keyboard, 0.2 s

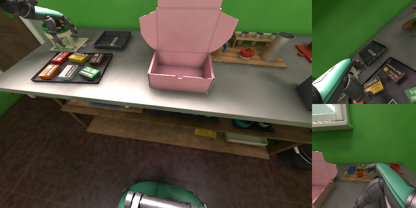R 428 146 257, -54 69 47, 40 -27 87, 96, tips 15 -12 123, 23 106 124, 6 106 125, -10 40 66, -21 39 60. L -396 248 551, 6 100 6, -30 8 -95, 65, tips 15 -7 124, 23 -87 126, 6 -87 125, -10 -40 66, -22 -39 60. Base. Head 10 41. Camera 362, -3 80 59, 100 4 0

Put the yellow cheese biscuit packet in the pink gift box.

L> a9 f27 w8 k2 e1 j2
